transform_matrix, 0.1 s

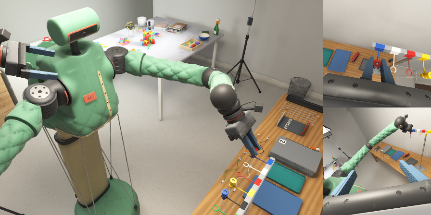R 348 -290 1696, 46 80 -39, 81 -55 -18, 110. L 951 -6 1441, 68 -4 -73, -7 -100 0, 18. Camera 1032 -656 2061, -46 64 -61, 81 58 0
right matrix: 0.357 0.814 0.458 0.348 0.235 -0.553 0.799 -0.290 0.904 -0.178 -0.389 1.696; gripper: 0.110
left matrix: 0.727 -0.066 0.683 0.951 -0.049 -0.998 -0.044 -0.006 0.684 -0.002 -0.729 1.441; gripper: 0.018

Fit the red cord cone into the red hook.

right matrix: 0.356 0.814 0.458 0.347 0.236 -0.553 0.799 -0.290 0.904 -0.176 -0.389 1.696
left matrix: 0.726 -0.067 0.685 0.946 -0.049 -0.998 -0.045 -0.006 0.686 -0.001 -0.728 1.451; gripper: 0.010
